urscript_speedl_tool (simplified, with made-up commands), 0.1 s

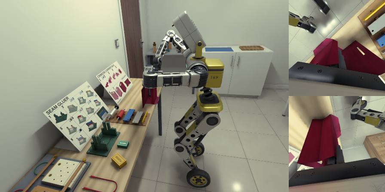R 54 572 1232, -14 86 -49, 97 1 -25, 1. L 4 603 1145, -1 100 0, -94 -1 -34, 0. Base. Camera 707, -3 48 88, 100 7 0

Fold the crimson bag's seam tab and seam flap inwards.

right: speedl(in_tool([0.000, 0.000, 0.000, 0.00, 0.00, 0.00]), a=5)
right: rq_move(254)
left: speedl(in_tool([0.012, 0.002, 0.000, 0.03, 0.01, -0.16]), a=5)
left: rq_move(255)
set_base([0.000, 0.000, 0.00])
